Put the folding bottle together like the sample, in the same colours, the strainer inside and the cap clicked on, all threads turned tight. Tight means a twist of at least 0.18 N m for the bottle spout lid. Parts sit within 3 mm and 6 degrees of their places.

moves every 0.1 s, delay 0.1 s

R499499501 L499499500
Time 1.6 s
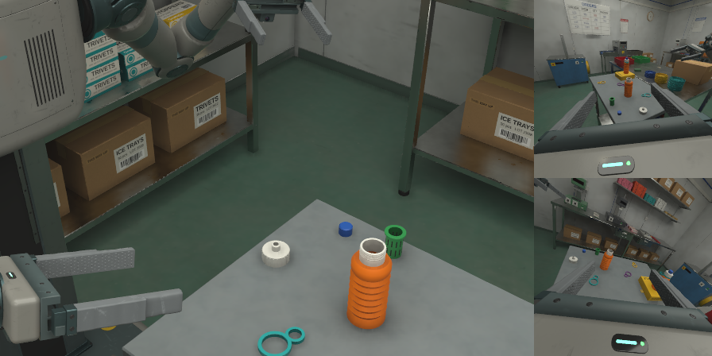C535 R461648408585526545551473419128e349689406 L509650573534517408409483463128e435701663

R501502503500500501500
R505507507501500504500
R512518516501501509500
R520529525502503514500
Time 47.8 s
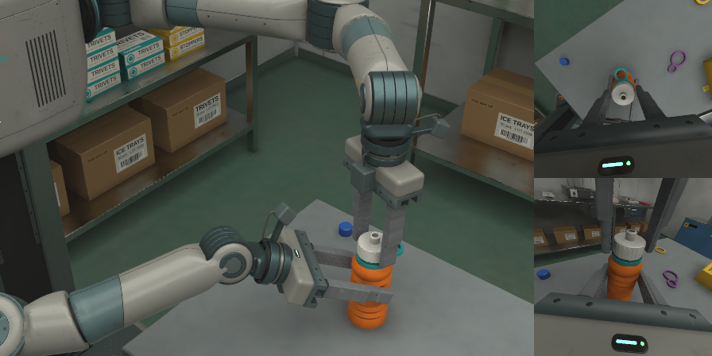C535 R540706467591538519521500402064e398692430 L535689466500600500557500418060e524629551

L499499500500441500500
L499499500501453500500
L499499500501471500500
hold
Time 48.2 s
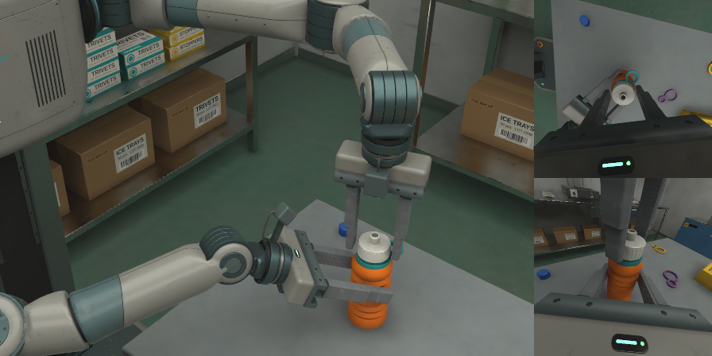C535 R540706467591538519521500402064e398692430 L535689466500600500596500473060e524630550

hold
L498499500500499500493
hold
L498499500500500500493
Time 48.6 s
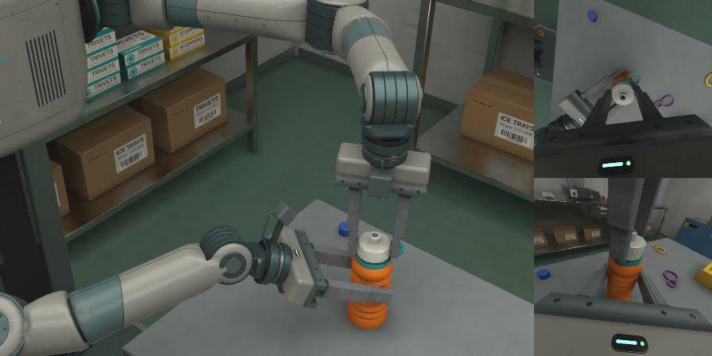C535 R540706467591538519521500402064e398692430 L535689466500600500597500477053e524630550

hold
L498499501500500500493
hold
hold
L498499500500500500504
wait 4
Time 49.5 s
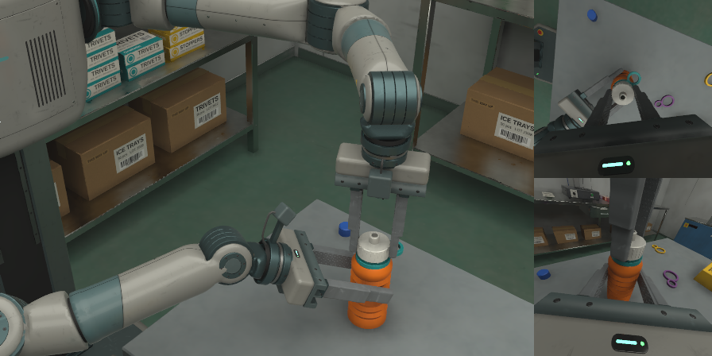C535 R540706467591538519521500402064e398693430 L535689466500600500597500477049e524630550

L499499501500517500500
L499499501500535500500
L499499501500553500500
L498499500500562500500
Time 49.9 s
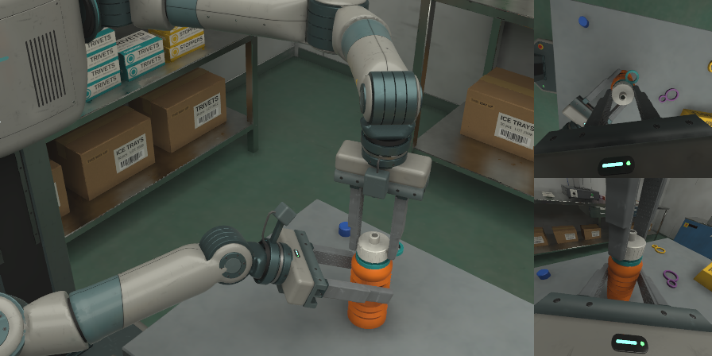C535 R540706467591538519521499402064e398693430 L535689466500600500590500456049e524630550

L498499500500568500500
L498499500500570500500
L498499500500571501500
L498499501500570501500
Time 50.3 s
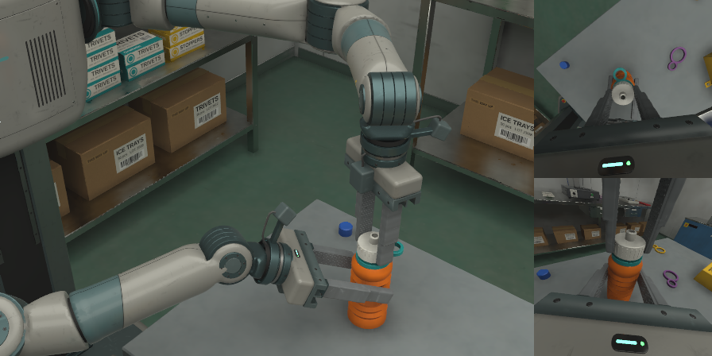C535 R540706467591538519520500402064e398692430 L535689466500600501534500406049e524630550

L498499501500570501500
L498499501500570501500
L498499501500571501500
L498499500500571501500
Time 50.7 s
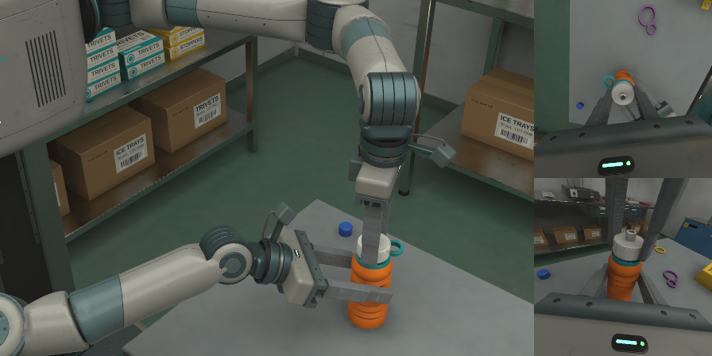C535 R540706467591538519521499402064e398692430 L535689466500600501456501410049e524629550

L498499500500571501500
L498499500500570501500
L498499500500570501500
L498499501500570501500
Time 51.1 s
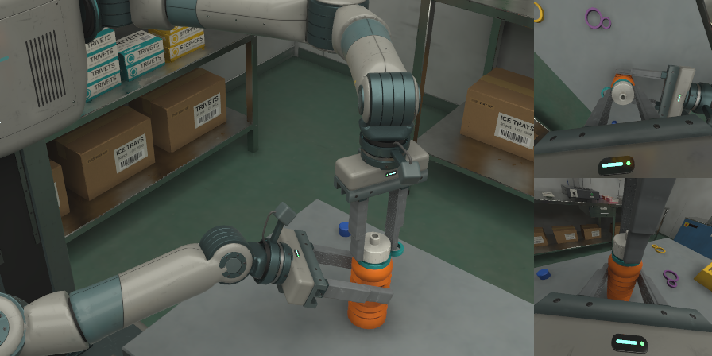C535 R540706467591538519520500402064e398692430 L535689466501600501402501479049e524629550

L498499501500571501500
L498499501500571501500
L498499500500571501500
Re501499500 L498499500500571501500e499497497
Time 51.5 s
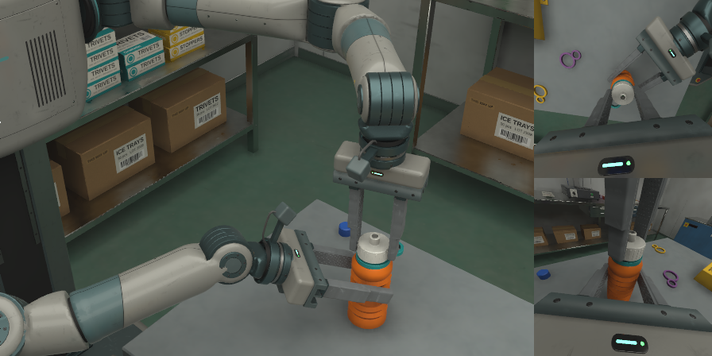C535 R540706467591538519520500402064e398692430 L535689466501600500418501557049e524629551

L498499500500570501500
L498499501501570501500
L498499501501570501500
L498499501501569500500
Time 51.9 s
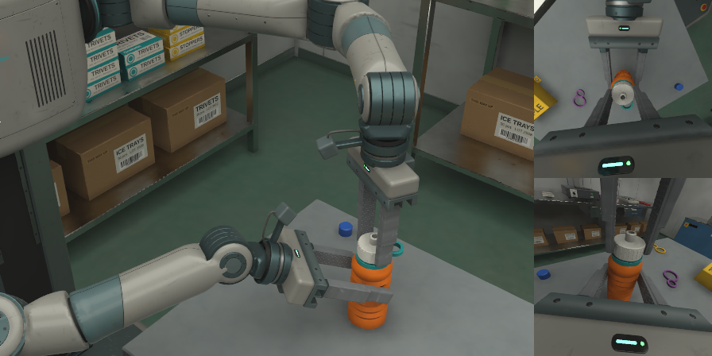C535 R540706467591538519520500402064e398692430 L535689466501600499474501596049e524628551

L498499501501560500500
L498499501501547500500
L498499501501529500500
L498500501500516500500
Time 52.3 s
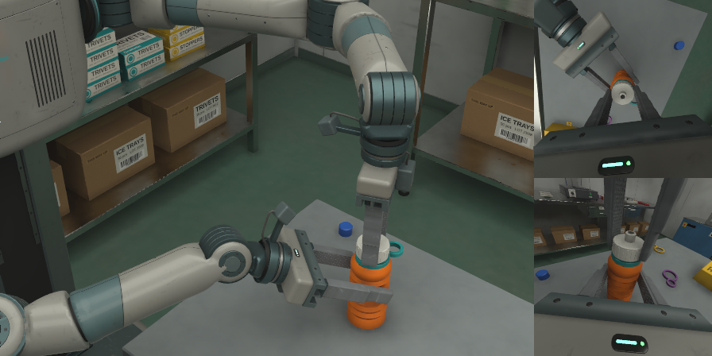C535 R540706467591538517519499402064e398693431 L535689466500600499537501593050e524628551

L499500501500506500504
hold
hold
hold
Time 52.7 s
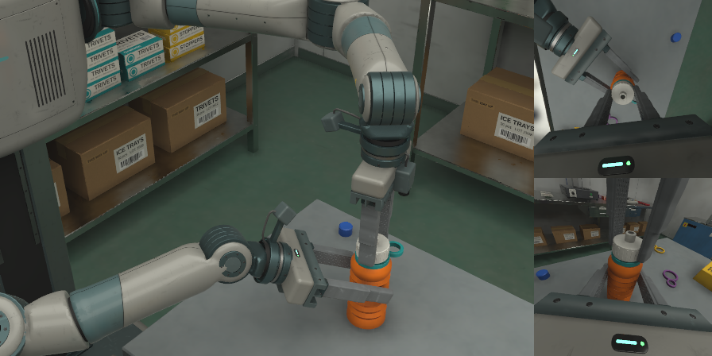C535 R540706467591538518520499402064e398693431 L535689466500600499544501590049e524628551

hold
L499499501501515500490
L499499501501529500500
L499499501500537500500
R498499500500498500505 L499499501500534500500
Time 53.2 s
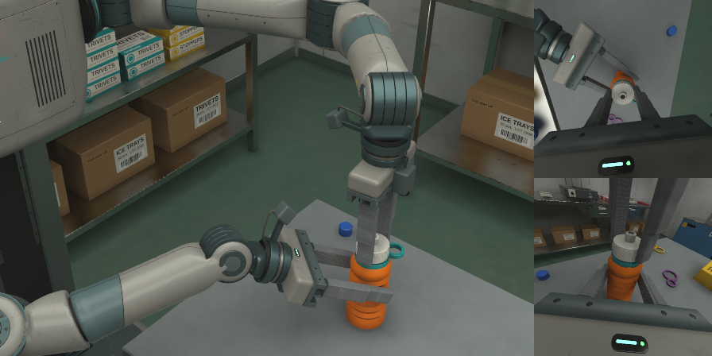C535 R540706467591537518519500402063e398693431 L535689466499600499559501581049e524628551

R498499500500498500505 L499499501500523499500
L499500501501514499500
hold
hold
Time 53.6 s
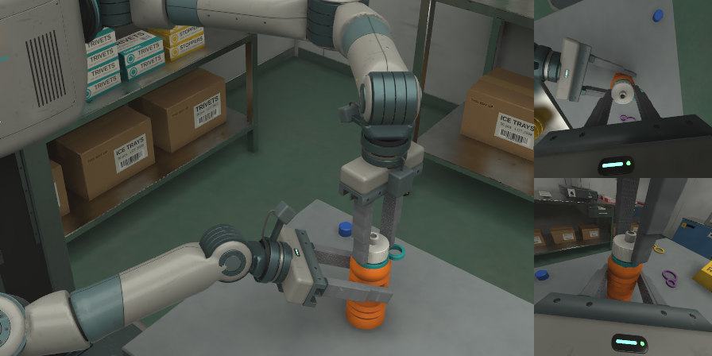C535 R540706467591537517519499402062e398694432 L535689466500600499576501564049e524628551

hold
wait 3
R498499500501498500530 L499500502501502500523
hold
L499499502
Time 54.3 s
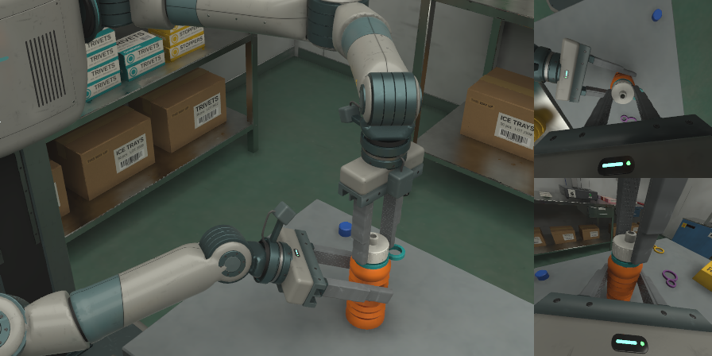C535 R540706467591537517519499402064e398694432 L535689466500600499577501564057e524628551

hold
R495497501 L498494500
R488494499 L498486500
R475489497500500501500 L498478501499496499500
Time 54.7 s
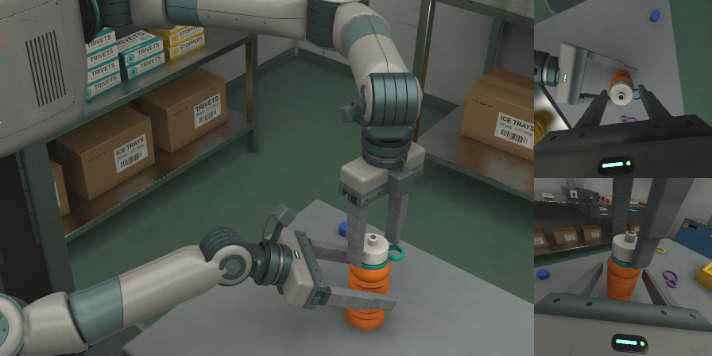C535 R540706467591537519520500402092e397693430 L535689466500600500578500563072e524628551

R459483493500501503500e475500480 L499471502499489498500
R447479492500505508500e472498477 L499470506498478497500
R439478492500509513500e478494479 L498470513497466496500
R437480494500512518500e488489482 L497476521496457496500
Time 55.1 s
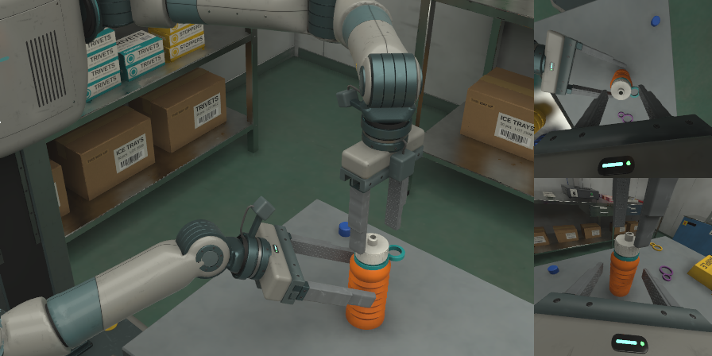C535 R529702465590540517519501402092e390693425 L535682467501600499571500570072e524624552

R438482496501514521500e498484485 L498483527495451496500
R439484497501515522500 L498493531494449496500
R439487498500515523500 L498499533493449496500
R439491498500515523500 L497504533492449497497
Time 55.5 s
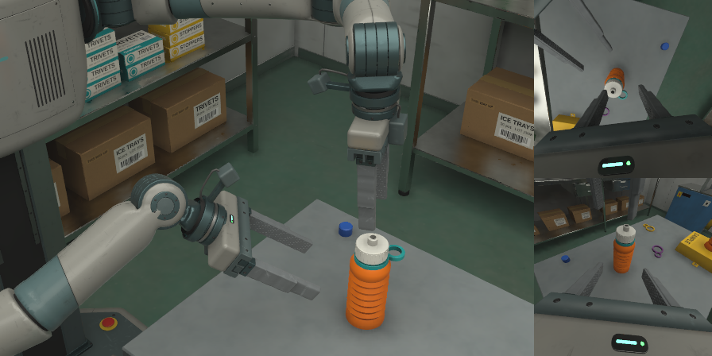C535 R509696463581558505504504400092e387690420 L535676475508600496527502596072e526621562

R439495498500515523500 L496507533491449497497
R447502499500514520500e513482496 L496510532490449498500
R461509500500511516500e510481494 L497512532489449498500
R476511500500507511500e506483493 L497514531488450499496
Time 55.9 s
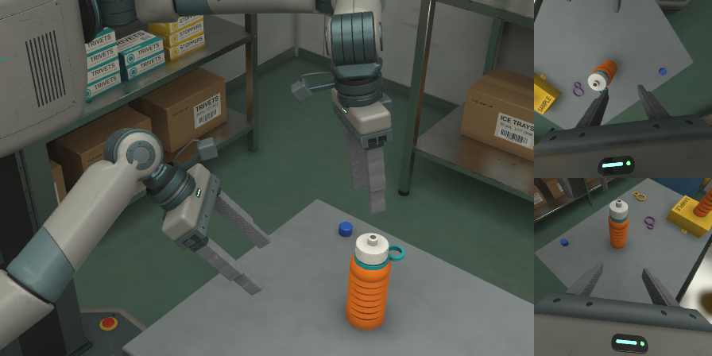C535 R490694463564576494486503401092e391683418 L534678485515598492470512594069e528624575

Re503488495 L497515530487450499500
R495503500 L497516530486450500500
L497517530485450500500
L497518530484451501495e497514535
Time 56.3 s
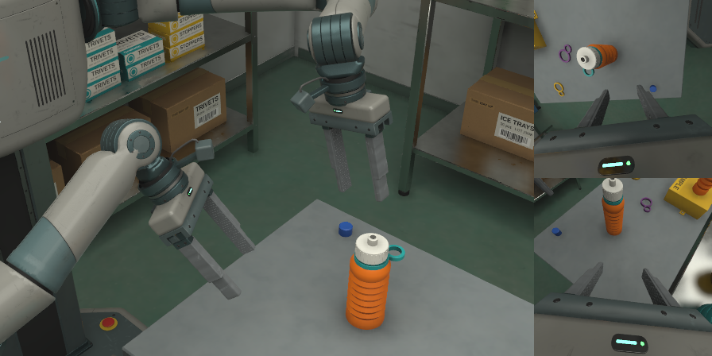C535 R484697463557582490480502402092e392679416 L534683495522597488424525560065e529628587

L497519529483451501500
L497520528482451501500
L497521528481451502500
L497523527480452502495
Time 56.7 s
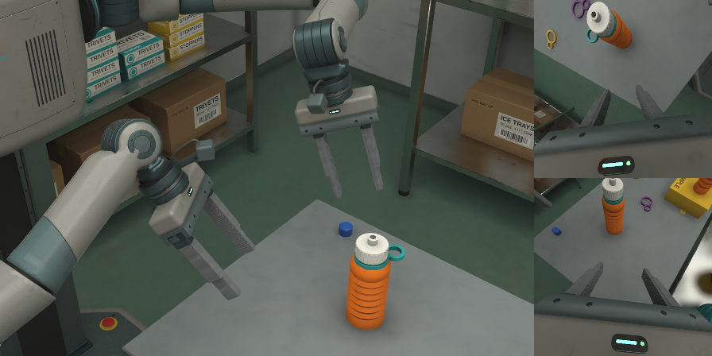C535 R484697463556582490480502402092e392679416 L534689505529594484405530505060e527633599

L497525527479453503500
L497528526479453503500
L497531524478454504500
L498530520479458504500e490518525
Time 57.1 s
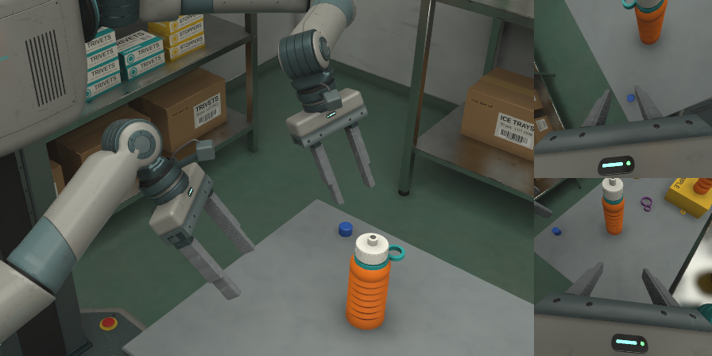C535 R484697463556582490480502402092e392679416 L533699515537591480421519442055e524642613

L498528515481464503500
L499524509486474502500
L498521504
L499516501
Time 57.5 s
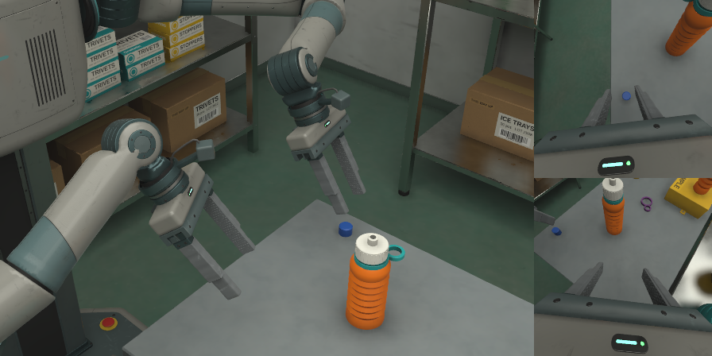C535 R484697463556582490480502402092e392679416 L533708520542588477447503415055e522646618

hold
hold
L499499500500500500500
hold
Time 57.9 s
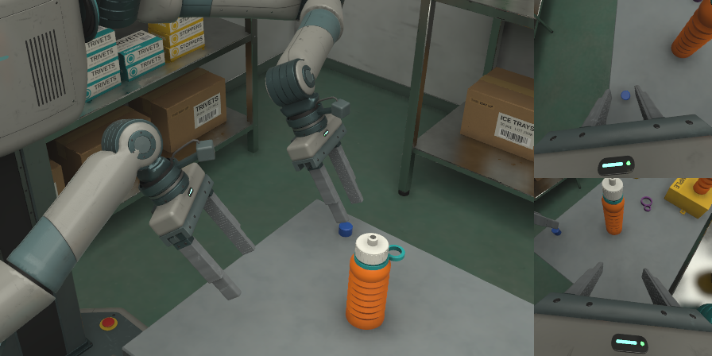C535 R484697463556582490480502402092e392679416 L533712520542588477451501413055e521648619

hold
L499504499500499500497
L499510497500499500489
L498519497500498500500
L498523497
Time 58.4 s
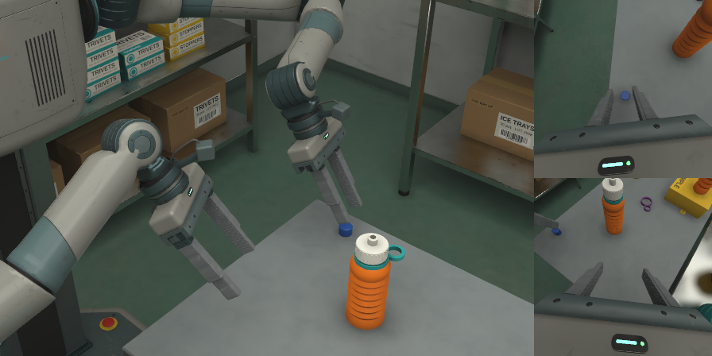C535 R484697463556582490480502402092e392679416 L533714520542588477452501412044e521649618

L498522498
L499515499
L499508500
L499502500499500500497
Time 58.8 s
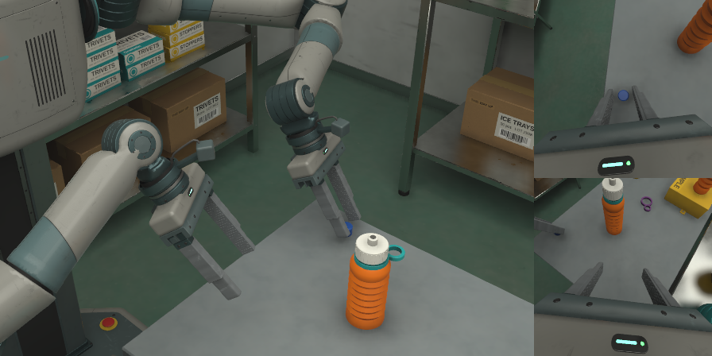C535 R484697463556582490480502402092e392679416 L533721519543588478453501412044e521653617

L498500500
L498499500500500500460
hold
hold
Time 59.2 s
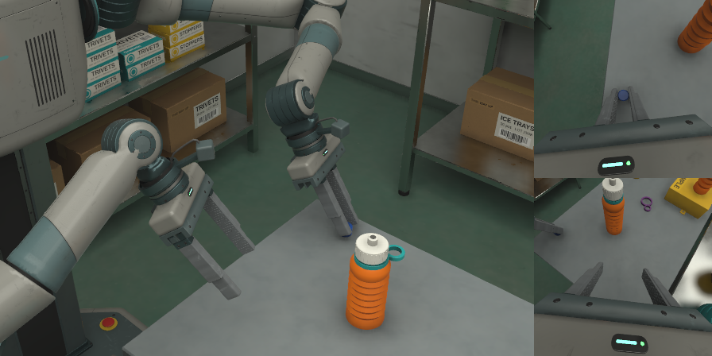C535 R484697463556582490480502402092e392679416 L533722519542588477453500412025e521653617

L499499500
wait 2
L499491500
L499482498e503491498
L499466490500503500500e506484493
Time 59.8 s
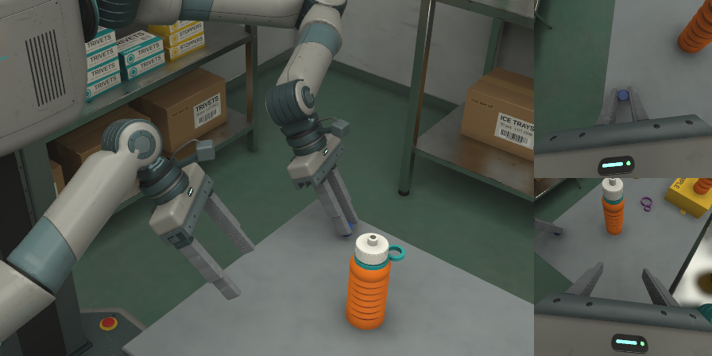C535 R484697463556582490480502402092e392679416 L533721519542588478453500412025e521653617

L500454481500505500500
L500447469500507500500
L501445461500508500500
L501447454500509500500
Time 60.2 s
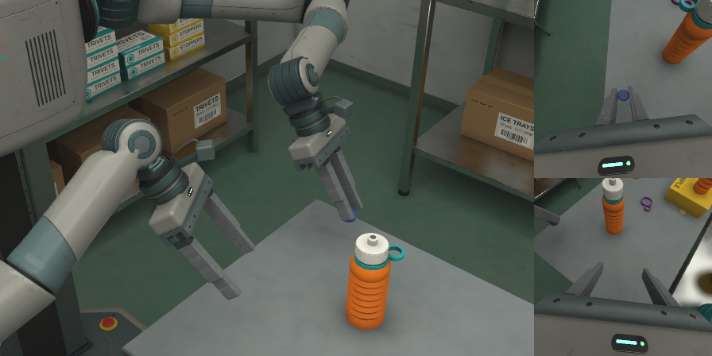C535 R484697463556582490480502402092e392679416 L533706512541588475448500415025e523647613

L501450451500509500500
L501452448500509500500
L501454446499509500500e509480452
L501456445499510499500
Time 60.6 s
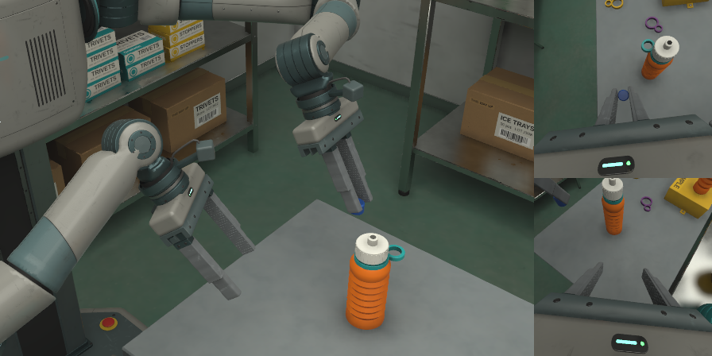C535 R484697463556582490480502402092e393679416 L534690496538588471440500420025e527642600

L502458443499510499500
L502461442499510499500
L502466442499509500500
L501478449499508500500
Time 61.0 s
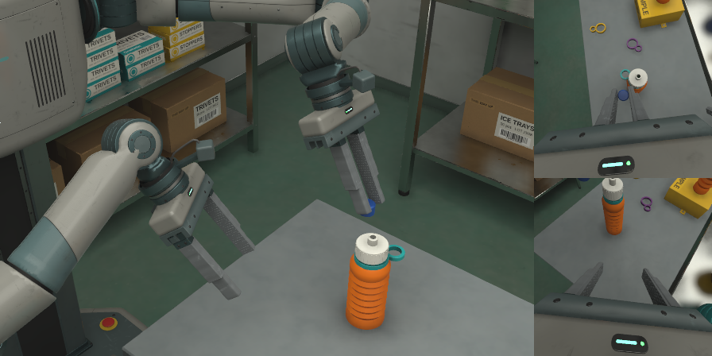C535 R484697463556582490480502402092e393679416 L535677477535588467431500428025e529635583

L500490460500507499500
L499502476
L499509489
L499509497499501500500
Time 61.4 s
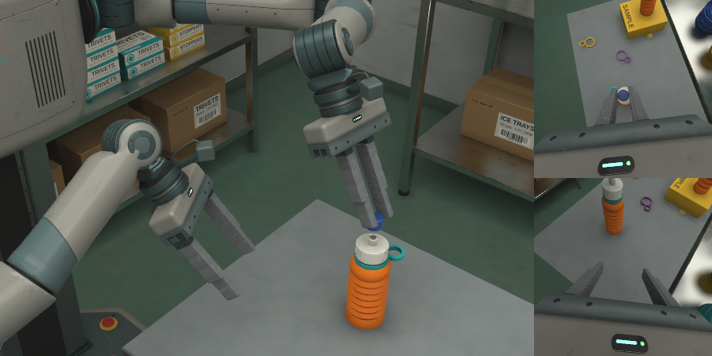C535 R484697463556582490480502402092e393679416 L536674465532588465426500433025e528633571

hold
hold
hold
L498502500
L498506500
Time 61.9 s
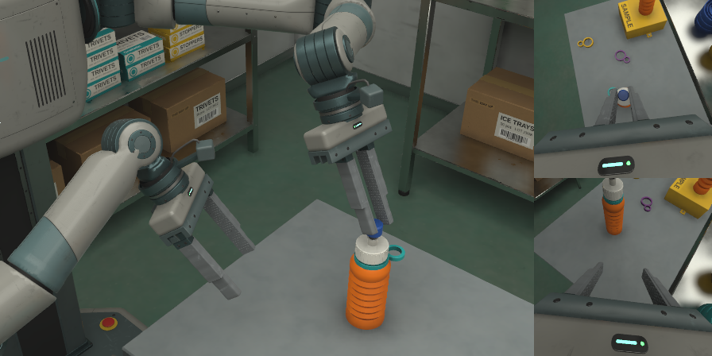C535 R484697463556582490480502402092e393679416 L536676464532588464425500433025e528635571

L498511500
L499514500
L499513501
L499511501
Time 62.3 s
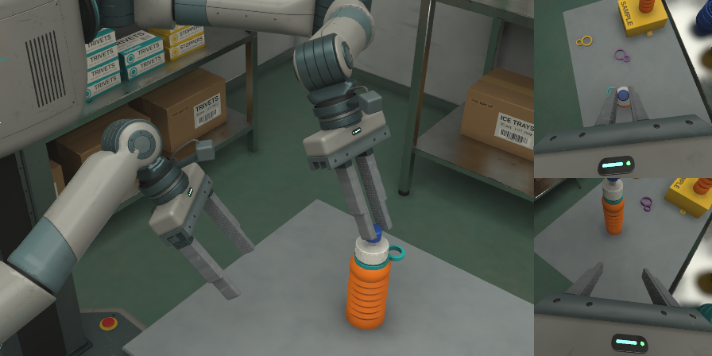C535 R484697463556582490480502402092e393679416 L536679464532588464426500433025e528636571

L499509500
L498509500
L498512500
L499514500
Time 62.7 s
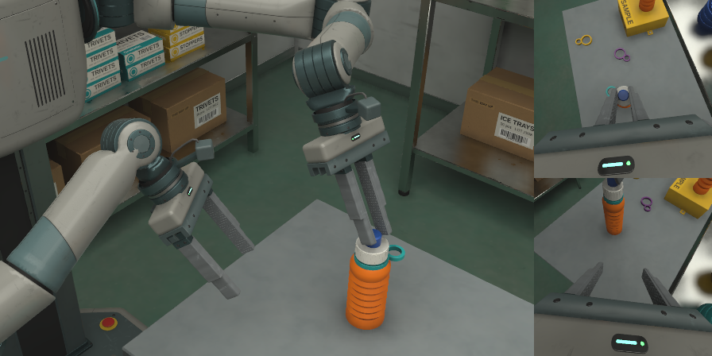C535 R484697463556582490480502402092e393679416 L536681464533587463426500433025e528638571

hold
hold
hold
hold
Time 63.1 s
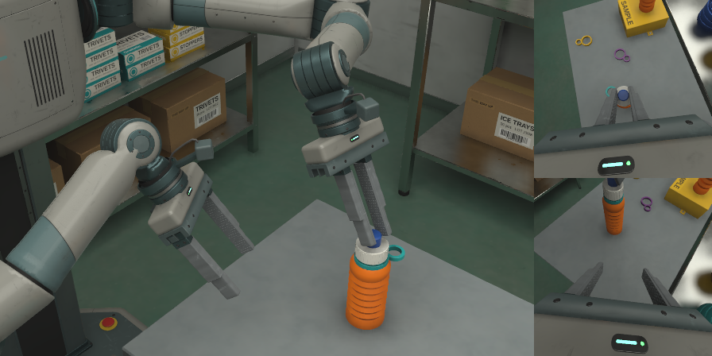C535 R484697463556582490480502402092e393679416 L536682464533587463426499433025e528638571

L498512501502500501500
hold
L499510501
L499508501
L499506501
L499503501
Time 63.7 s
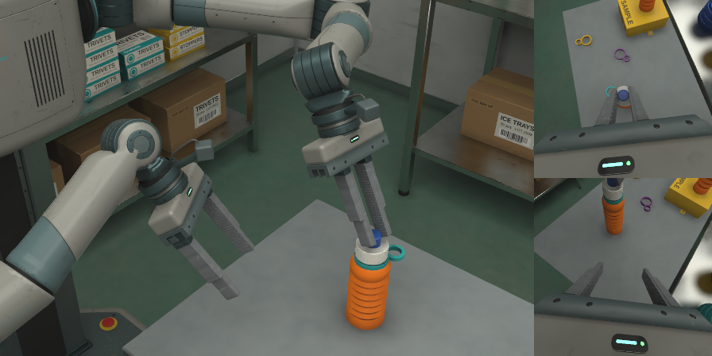C535 R484697463556582490480502402092e393679416 L536682464533587463426500433025e528638571

L498502501502500501511
hold
L498501500
L498498500500500500500
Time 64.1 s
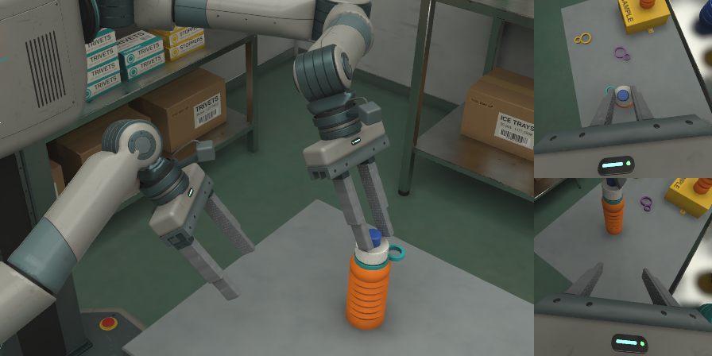C535 R484697463556582490480502402092e393679416 L536683464532588464426500433036e528638571

L498495500
L499491500
L500487500
L500485499
